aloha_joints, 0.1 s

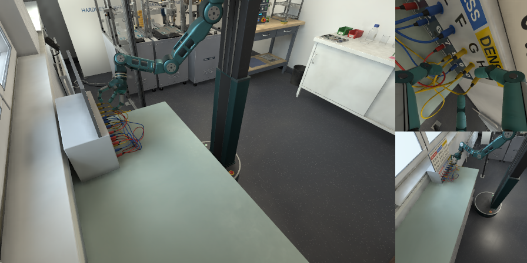R joints 17 35 72 38 -98 39, 670 -81 150, 66 -1 -75, 37 -87 33, 72, tips 0 -48 145, 32 19 144, -41 24 145. Torso joints 789. Base. Camera 770 1008 792, -41 -65 -64, -86 52 2
[0.296, 0.606, 1.264, 0.661, -1.708, 0.684, 0.49, 0.000, -0.048, 0.145, 0.032, 0.019, 0.144, -0.041, 0.024, 0.145, 0.789, 0.000, 0.000, 0.000]

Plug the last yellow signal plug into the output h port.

[0.263, 0.501, 1.485, 0.672, -1.796, 0.762, 0.42, 0.000, -0.040, 0.146, 0.033, 0.019, 0.144, -0.034, 0.020, 0.145, 0.789, 0.000, 0.000, 0.000]
